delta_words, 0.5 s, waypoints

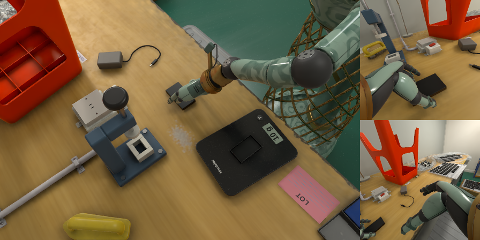R 19 585 727, -40 66 -64, -83 3 55, 81, tips 13 -10 103, 18 89 104, 3 90 105. L -66 764 507, -32 85 43, 80 0 59, 47, tips 13 1 104, 13 -80 106, 5 -37 62. Camera 787, -8 87 48, 100 9 0

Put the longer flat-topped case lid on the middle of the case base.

R right 0 tipaway 0 L left 4 down 10 away 5 tipaway 0 close 12t500490501i500508501m500500497
